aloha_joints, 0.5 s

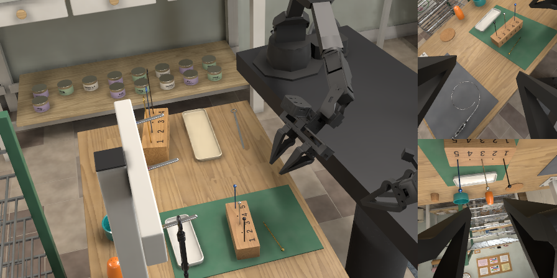R joints 74 35 83 -58 58 98, 351 8 182, 76 5 -65, -10 99 -3, 36. L joints 40 -34 145 9 19 138, 297 260 283, 56 -53 -64, -83 -40 -40, 66. Camera 773 759 932, -26 -74 -62, -93 37 -5
[0.694, -0.600, 2.538, 0.150, 0.329, 2.415, 1.00, 1.287, 0.607, 1.442, -1.004, 1.010, 1.704, 0.55]

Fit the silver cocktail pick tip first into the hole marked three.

done
